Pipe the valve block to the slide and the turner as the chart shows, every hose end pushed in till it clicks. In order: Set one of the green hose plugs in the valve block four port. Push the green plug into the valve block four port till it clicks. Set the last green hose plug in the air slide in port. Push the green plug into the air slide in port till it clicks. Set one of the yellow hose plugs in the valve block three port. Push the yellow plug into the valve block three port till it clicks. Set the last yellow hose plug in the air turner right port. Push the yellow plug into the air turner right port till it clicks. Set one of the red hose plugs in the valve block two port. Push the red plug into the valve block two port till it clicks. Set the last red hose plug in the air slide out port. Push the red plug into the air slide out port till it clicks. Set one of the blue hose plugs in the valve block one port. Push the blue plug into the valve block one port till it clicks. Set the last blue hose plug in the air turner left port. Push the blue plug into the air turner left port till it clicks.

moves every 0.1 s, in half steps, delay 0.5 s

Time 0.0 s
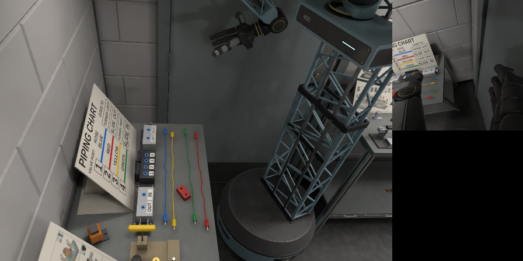C544 R537660552414550493506524597153t500408676i530590678m500590678r470590678e516550522

hold
R500502490500496498500e503492505
R500508476500492498500e504482515
R498516449501482494500e507468517
R496524422500470490500e509454518
R493530402502460486500e514440516
R493534394504454486500e502454478
R493534390506452487500e490480423
R492534385508454487500e485494382
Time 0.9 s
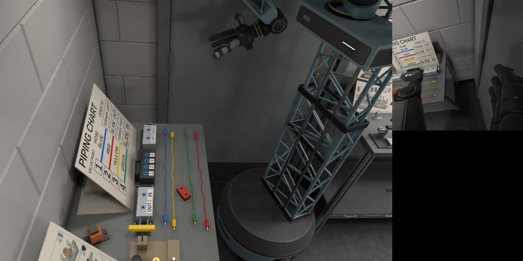C544 R537661549415551490503523597153t500408676i530590678m500590678r470590678e516548523

R491536381512460490500
R493536381513466494500
R495538382512474498500e501508379
R495538380514484502500e506514377
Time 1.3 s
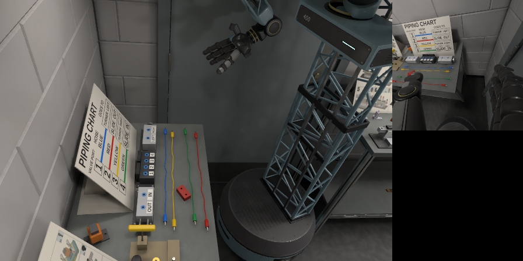C544 R536668528425558469477521595153t500408676i530590678m500590678r470590678e518539525

R495540378514496502500e510512384
R495538378512506504500e513508391
R495538382510514504500e520516398
R494536386510522504500e523514405
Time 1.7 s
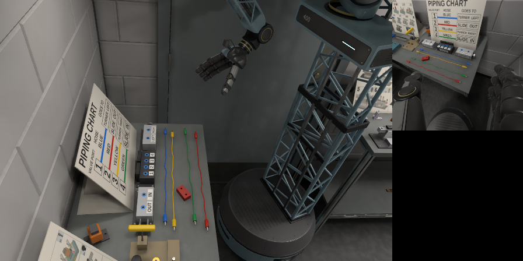C544 R534675503438565455453516587153t500408676i530590678m500590678r470590678e515539501

R493536390508528503500e524514411
R495536392506532503500e526516415
R496538396506534503500
R494540400504534503500
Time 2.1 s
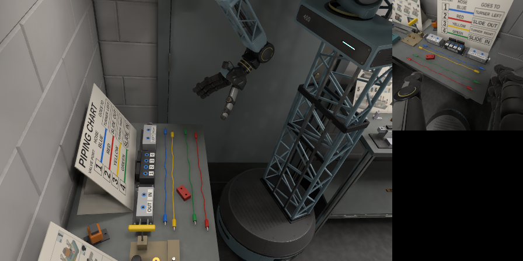C544 R532684478438567460452507587153t500407676i530590678m500590678r470590678e517542477

R495540414502530500500
R498536447502522500500
R500528478500512500500
hold
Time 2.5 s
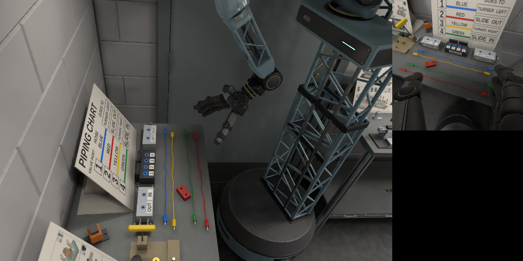C544 R531692455430567477471502596153t500407676i530590678m500590678r470590678e522545458

hold
R500498502500500500500
R500500500
hold
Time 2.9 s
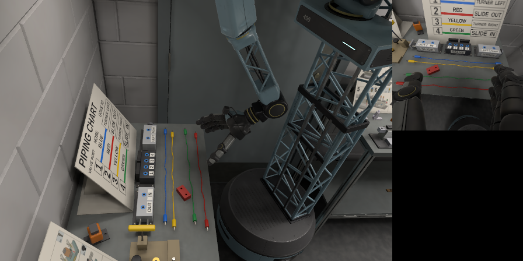C544 R530700440426567492490500599153t500407676i530590678m500590678r470590678e526551446

Ri500501499r500501499
Ri500509496r500509496
Ri500517491r500517491
Ri500527485r500527485
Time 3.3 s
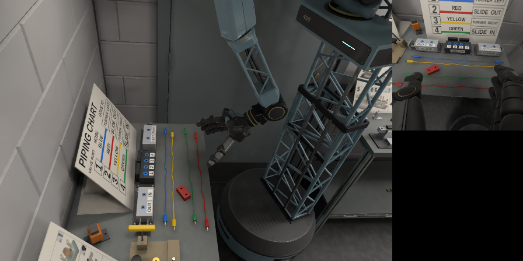C544 R530701440426567493491500600153t500407676i530590678m500590678r470590678e526553446

Ri500520488r500520488
Ri500516489r500516489
Ri500510492r500510492
hold
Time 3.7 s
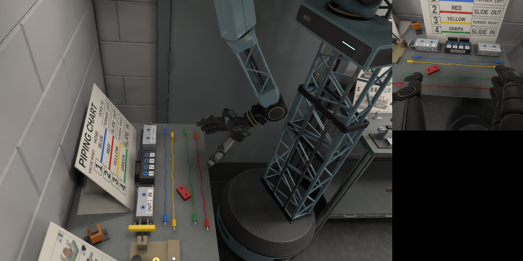C544 R530701440426567493491500600153t500407676i530595676m500590678r470595676e526553446

hold
R498502489503494496500t500503500m500497500
R496506477504488488500t500506500m500494500
R491508458507480479500t500509500m500491500
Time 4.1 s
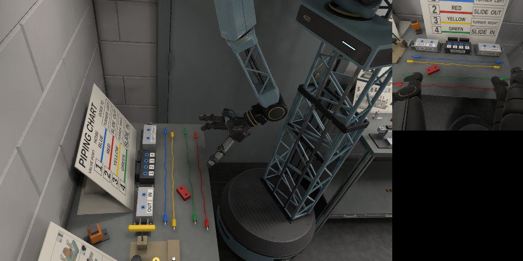C544 R530701440426567493491500600153t500407676i530619662m500590678r470619662e526553446

R488512445511474469500t500510500m500490500
R488512437510476461500t500510500m500490500e502422525
R490512438509480459500t500509499m500490499e502426527
R487510441507490457500t500507499m500489499e507434517
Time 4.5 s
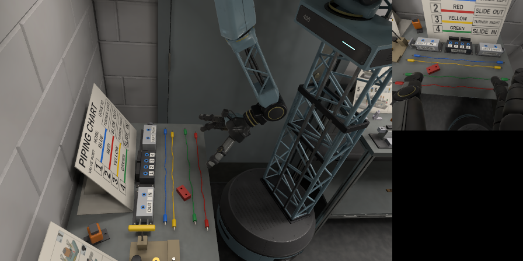C544 R530701439427568492488499599153t500409676i530623659m500588678r470623659e526552446

R489510444505502454500t500506500m500489500e516444499
R489510442503512454500t500506500m500489500e524454479
R491510444499520455500t500507500m500489500e528466464
R490510448497530457500t500508500m500489500
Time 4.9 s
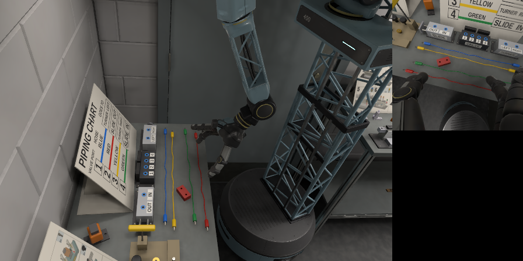C544 R528704427446583487472497596132t500421677i530623658m500576679r470623658e527540447

R490510452494538459500t500509500m500489500
R491510452492542460500t500509500m500488500
R491508454491546466500t500509500m500488494
R492508458493548470500t500509500m500488489
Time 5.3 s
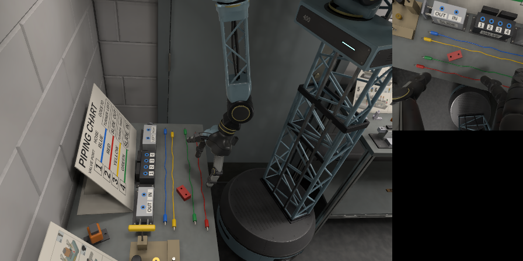C544 R526707416473596490475503597112t500428676i530623658m500563678r470623658e530530447

R492510462492548472500t500509500m500489485
R494512463490548474500t500509499m500490487
R491512466489550478500t500509498m500490492
R493512468489552480500t500510494m500490497
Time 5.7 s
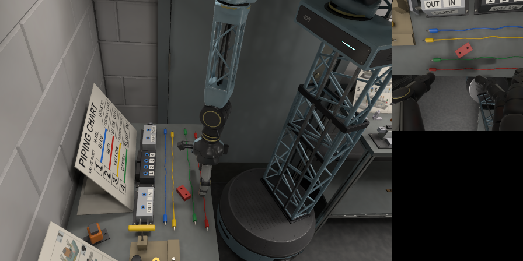C544 R525710406498599489505511599089t500437676i530623658m500549678r470623658e538527434

R493512467491554482500t500511489m500494499
R493514467490554484500t500511485m500495500
R495518467490554486500t500510487m500495500
R493520468492556487500t500510492m500496500
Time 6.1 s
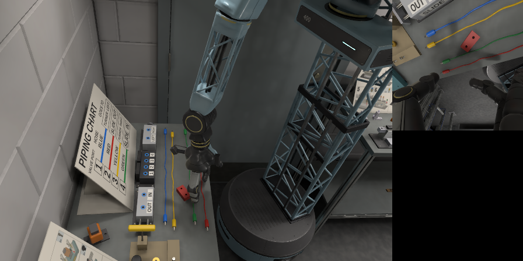C544 R524712397512597480542513590064t500447676i530623658m500534662r470623658e544532424

R494526473494556487500t500508497e475532526
R498534475494556487500t500507499e478540521
R499540482496554487500t500506500e476544526
R495544493498550489500t500502500e478546525
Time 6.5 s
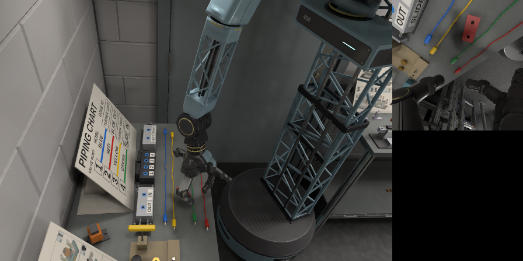C544 R523715390514594469574511566042t500461664i530623658m500526660r470623658e540537427

R496540499497534493500t500503499i500500499m500495498r500500499e488540512
R500534500498518498500t500501500i500502498m500500501r500502498e496534501
R502520498t500503500i500502498m500501500r500502498e501518496
Ri500505496r500505496e500508498
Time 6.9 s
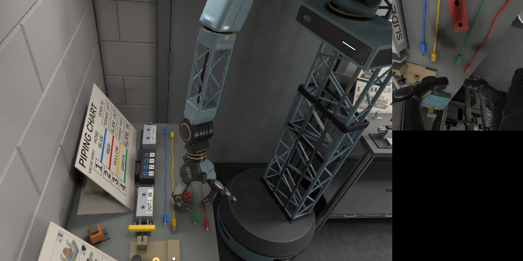C544 R522721384509591460595504530029t500470657i530623658m500523660r470623658e534544433

Rm500501500
Ri500503497r500503497
R500500500t500501500
R500512502
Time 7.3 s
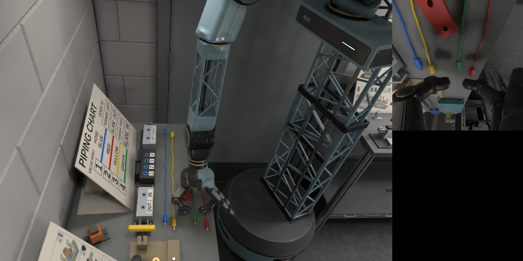C544 R521729383504591458600500509025t500473657i530621660m500521660r470621660e531553436

R499524504500498500500
R499530506e501530496
R501530506500498500500
R502530502
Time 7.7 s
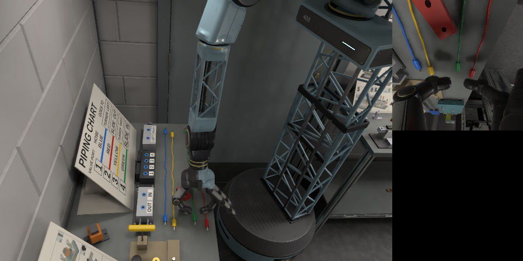C544 R521729383504591458600500509025t500475658i530625657m500522660r470625657e531554436

R500528500
R500526502
R498522500
R500514500
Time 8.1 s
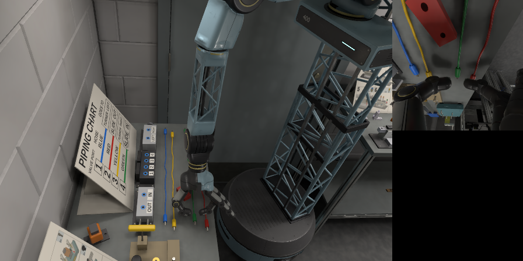C544 R521734384504591458599500510024t500475658i530625656m500522660r470625656e531558436

hold
hold
hold
Rt500502501m500498501
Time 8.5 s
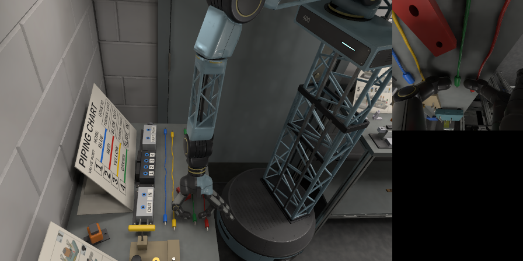C544 R521739384504591458599500511024t500475658i530625656m500522660r470625656e531564436

Rt500503501m500496501
hold
Rt500503501m500496501
Rt500503501m500496501
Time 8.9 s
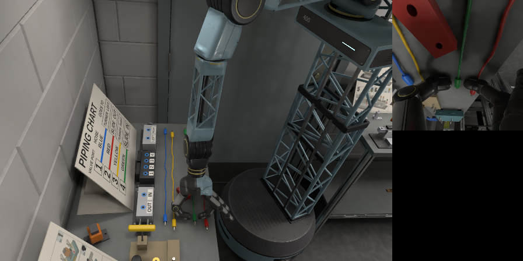C544 R521740384504591458599500511023t500476657i530625656m500522659r470625656e531565436

Rm500496501
Rt500503501m500496501
Rt500503501m500496501
Rt500503501m500501501
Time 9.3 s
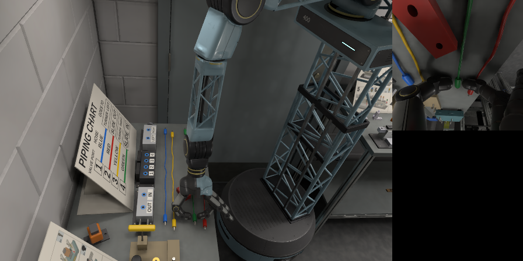C544 R521740384504591458599501511017t500478657i530625656m500518659r470625656e531565436

Rt500502499i500498502m500495498r500498502
Rt500506497i500493506m500488494r500493506
Rt500509495m500483490
R504502501i500493506m500484491r500493506
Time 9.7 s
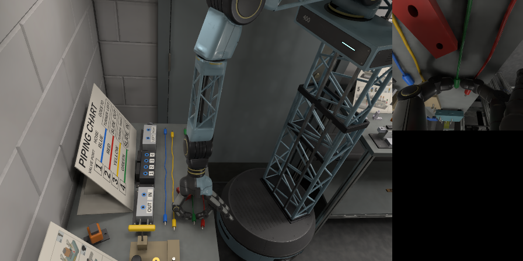C544 R521740384504591458599501511010t500481657i530625656m500514659r470625656e531565435

R504496501i500492506r500492506
R502486500i500492506r500492506
R500474500t500508496i500492506m500485492r500492506
R500456502504496503500t500505498i500492505m500490495r500492505
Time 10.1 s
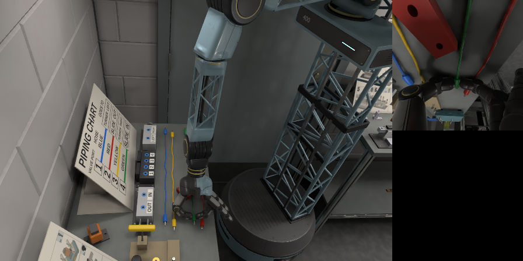C544 R521740384504591458599501511007t500483656i530622660m500513659r470622660e531565435

R497432504509490508500t500504499i500492505m500492497r500492505e515426480
R492418509516484513500t500504498i500493504m500491496r500493504e527402472
R484420522524480516500t500506497i500493504m500490495r500493504e531408471
R476436537529478519500t500507496m500488493e532418475
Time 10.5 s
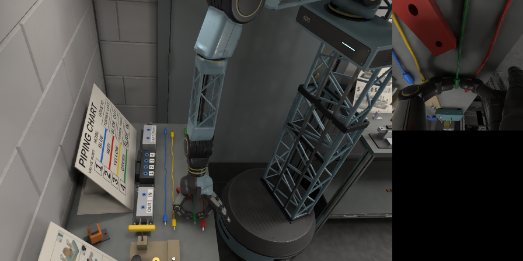C544 R521738384504591458599500511007t500483657i530613667m500513659r470613667e531563435

R469450544531476523500t500508496i500496502m500487492r500496502e527438480
R466464549533478523500t500509495i500497501m500485491r500497501
R467474552535480524500t500510494m500484490e513470492
R464478551535480524500i500497501r500497501e511480492
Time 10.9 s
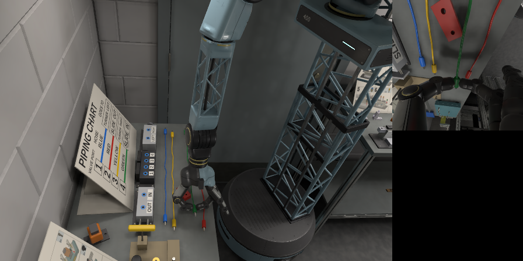C544 R520724386501594465598506519007t500482657i530604672m500512660r470604672e534549432

R464482549535480524500t500511494i500496501m500483490r500496501e520488479
R466484549535482524500t500511495i500497501e528498466
R466486549535482524500e536504455
R466488549535482524500e538512451
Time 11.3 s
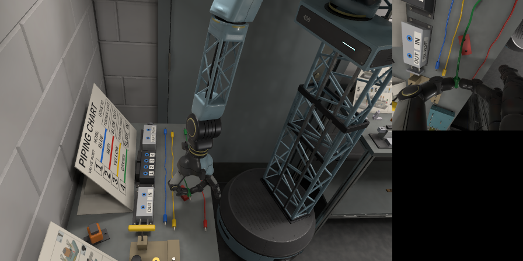C544 R513714395490598486592515536007t500482657i530598675m500512660r470598675e540536428

R466490549537482524500e540518450
R465492551537482524500e540526450
R463492551536480526500e538534451
R462492551534482526500e538538453
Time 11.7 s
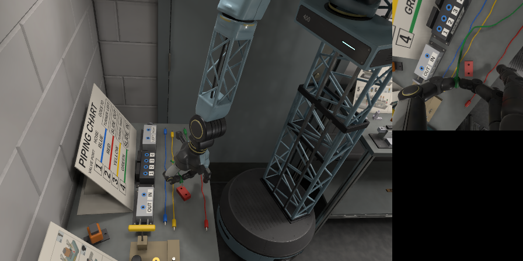C544 R505711406475597506583518553006t500483658i530595676m500512660r470594676e544532424

R461492553534482526500e540548452
R459492554536482526500
R456494558536484528500
R452498561534486530500
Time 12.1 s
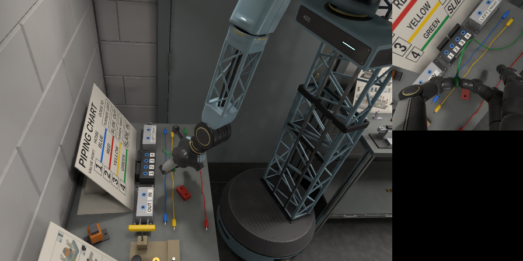C544 R498708417458587525572516568006t500483658i530595676m500512660r470594676e551535414

R447502564534488530500
R443516564530492529500
R440534557524496528500e509620493
R448546548519498521500
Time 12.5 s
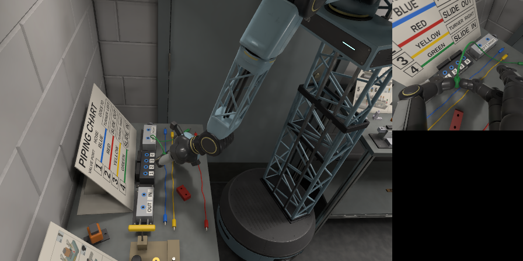C544 R489706428440571537560509580006t500483658i530595676m500512660r470594676e558544405

R465542531510498512500
R479528515
hold
R498502502t500509495m500484491
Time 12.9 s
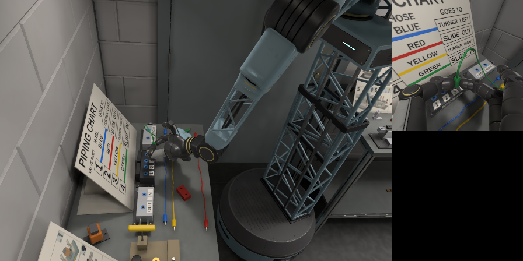C544 R478707441426549546553502585006t500483658i530595676m500512660r470594676e562560401

Rt500506497i500499501m500489494r500499501
Rt500504497m500491495
hold
R500502500r500501500
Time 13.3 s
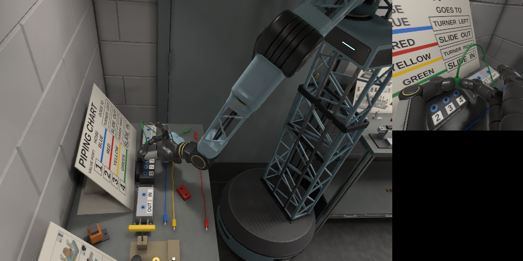C544 R471715446422540548553500585006t500483658i530595676m500512660r470594676e561577402

R500518500
R502534502502500500500
R501536504
R500524500
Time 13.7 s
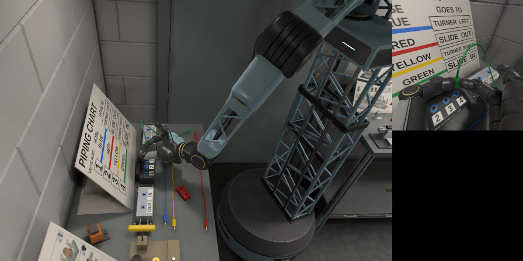C544 R471715446422540548552500585007t500483658i530594677m500512660r470594677e561578402

R500516500
R502512500
R500512502
R500510500
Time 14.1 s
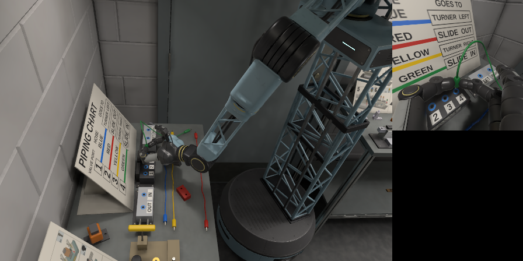C544 R471719447422540548553499585007t500482658i530594677m500512660r470595676e561581403

R500506500
Rt500505497i500501499m500491495
Rt500507497m500489494
Rm500487493
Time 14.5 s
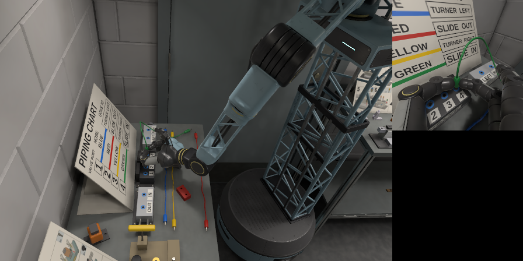C544 R471723447422540548552499585007t500482658i530594677m500512660r470595676e561585404

Rt500510495i500502499m500484490r500501499
R500508500t500515491i500503499m500476483r500503498
R500514500t500520487i500502499m500469477r500502499
R502518500
R500514500t500520487i500499501m500468476r500499501
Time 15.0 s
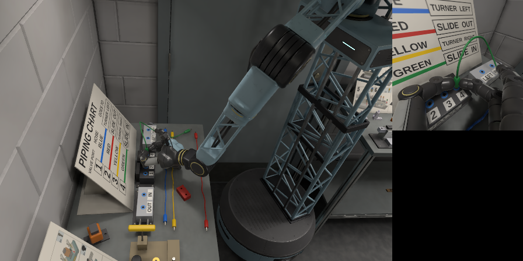C544 R471723447422540548552500585007t500482657i530594676m500512660r470595676e560586405

R502508500r500498501
R500504500500500498500t500516490m500473482
Rt500507496i500499500m500489494r500500499
Rt500499500i500500499m500499500r500501499
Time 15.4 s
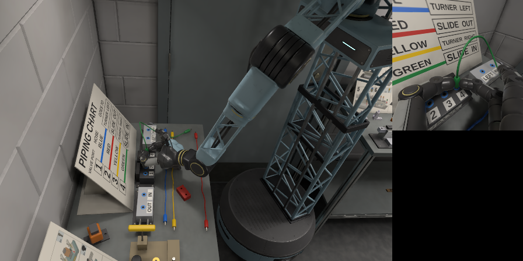C544 R471724447422540548552500585006t500483658i530597675m500512660r470597675e560587405

Ri500501499m500501500r500502499
Rt500499500
R500500502t500498500m500502500
Rt500496500m500503500
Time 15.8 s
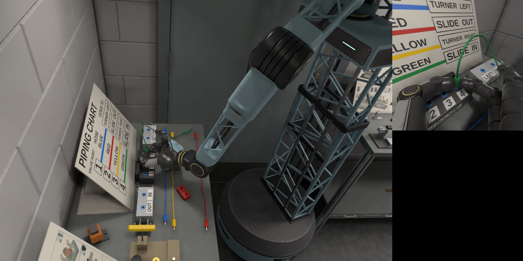C544 R471725447422540548552499585006t500483658i530596676m500512660r470596676e560588405

Rt500494500m500505500
Rm500503500
Rt500495501
R498498500
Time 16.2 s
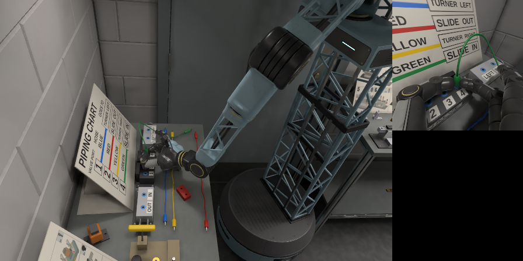C544 R471725447422540548552499585008t500482657i530596675m500513660r470597675e560588405

R496488501
R493476503e501484494
R493472505t500501500i500508496m500501500r500508496
R495474503t500503500i500518490r500515492
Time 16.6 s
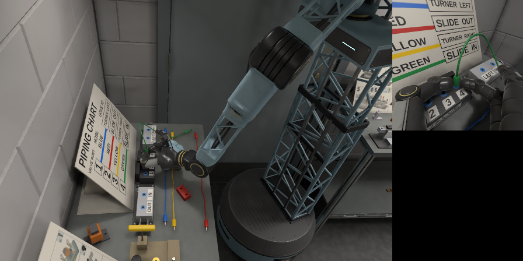C544 R471725447422540548552499585016t500479657i530597675m500517660r470597675e560588405

R495482503i500520488r500516490
Rt500503500i500518488r500516489
Ri500512491r500514490
Ri500508493m500498499r500511491
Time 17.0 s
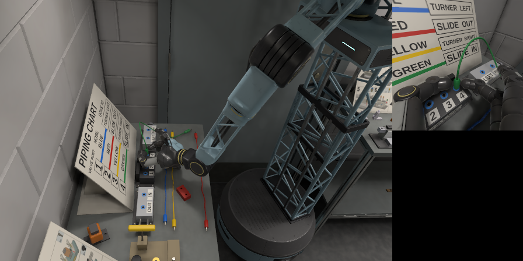C544 R470723447422540548552499585019t500476658i530597675m500517660r470597675e560586405

Rt500504500m500494499
Rt500505500
Rm500495500
Rt500504500m500495500
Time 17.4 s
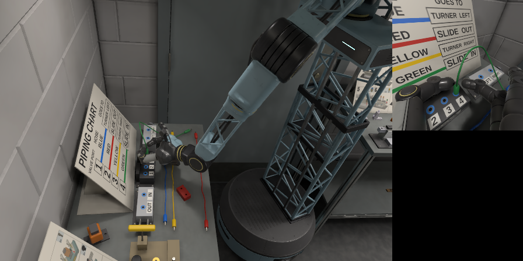C544 R469719448422540548552499585017t500478658i530616664m500518661r470613666e560582404

Rt500504500m500496500
Rt500504500m500495500
Rt500504500m500495500
Rt500505500m500495500
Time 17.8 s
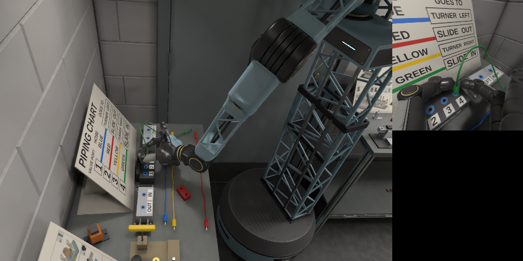C544 R470719448422540548552499585010t500481658i530621661m500514660r470624657e560582404

Rt500502499m500498499
Rt500508495i500503497m500488493r500499502
Rt500515489i500499500m500476483r500496503
Rt500521485i500496503m500468475r500493506
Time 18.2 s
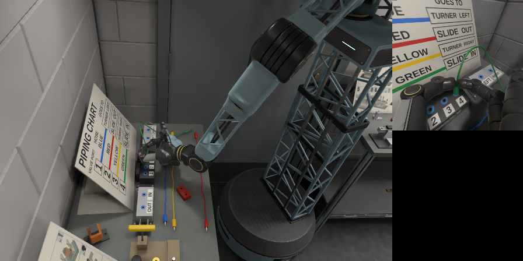C544 R470719448422540548552499585002t500485658i530620661m500510660r470624657e560582404

R500506500i500494505r500493506
R500512500t500516489i500494504m500476482r500492506
R502516500t500513492i500494504m500480487r500492506
R502522502i500496503r500492506
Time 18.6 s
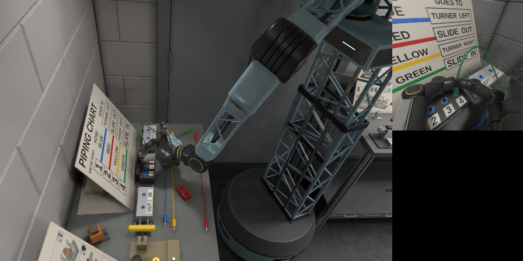C544 R470719448422540548552499585000t500486659i530620661m500509661r470625657e560582404

R502526502t500515491i500495503m500477484r500492505
R504528503t500517489m500474481r500492505
R502522502t500518488i500499501m500471478r500492505
Ri500498501r500492505
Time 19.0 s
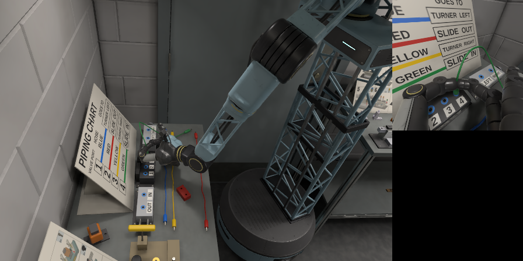C544 R469719447422540548552499585000t500489656i530611668m500505658r470617663e560583404

Rr500492504
Ri500499500
R502520500i500500499m500472479r500498501
R502510500t500513492i500505497m500479485r500506497
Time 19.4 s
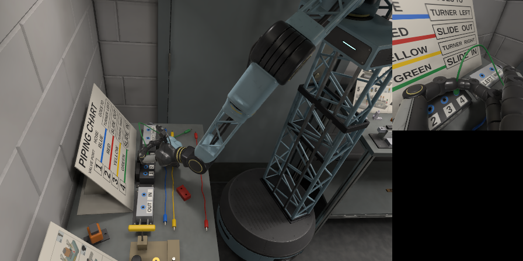C544 R469721448422540548553500585000t500489656i530605672m500506658r470607670e560585405

R502498498t500501498i500514491m500496496r500517490
R511490492t500492501i500516489m500510501r500516490
R527480486t500490502i500516487m500513502r500516489
R548460481503496496500t500490502m500514502r500514489e529456468
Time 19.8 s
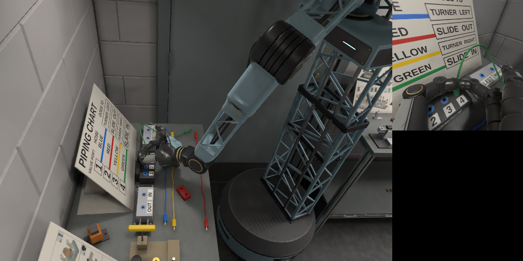C544 R469721448422540548552500585000t500489656i530603673m500506658r470598675e559584405

R562442482502492488500t500498501i500509492m500504501e537422461
R560438491502484474500t500498500i500506494m500501500e523392473
R549446508502478462500t500497500i500503497m500502500r500503498
R544464531502476452500t500495500i500504496m500504500
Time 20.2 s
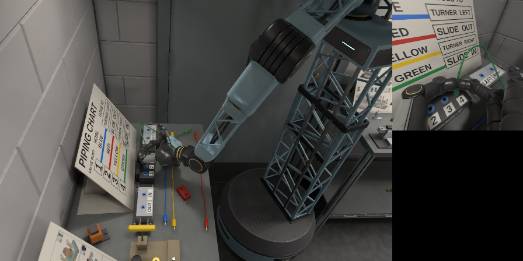C544 R470720447422541548552499585000t500487657i530615665m500508659r470610668e560583404

R539478545500478449500i500503497
R535490550496482449500i500503497
R530498551492484448500i500503497
R524500550489484452500i500503497e413422604
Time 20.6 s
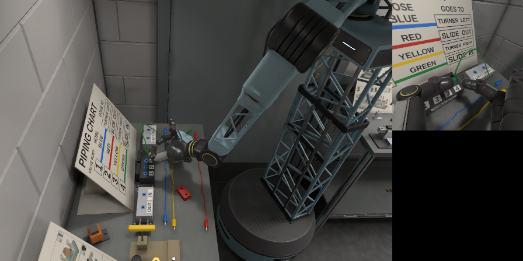C544 R481710443423547543546494589015t500480658i530622660m500518660r470623658e566568398

R520502550489486456500i500506494
R521504546491486458500
R519506546491486458500
R517506545489484458500
